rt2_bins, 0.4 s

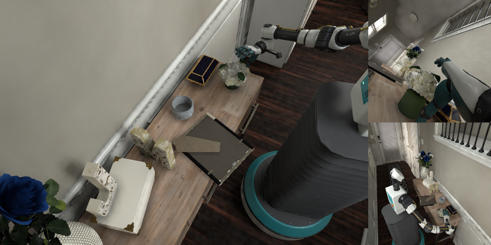R 437 -337 879, 49 76 -44, 23 37 90, 96, tips 15 -36 106, 21 130 107, 4 130 109, -13 131 104, -30 123 85. Base. Camera 457 567 1798, 17 -49 -86, -97 -24 -6

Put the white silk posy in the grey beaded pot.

0 133 136 123 128 128 128 0 128 128 128 128 128 128 128 128 128 128 128 128 128 128 128 128 128 128
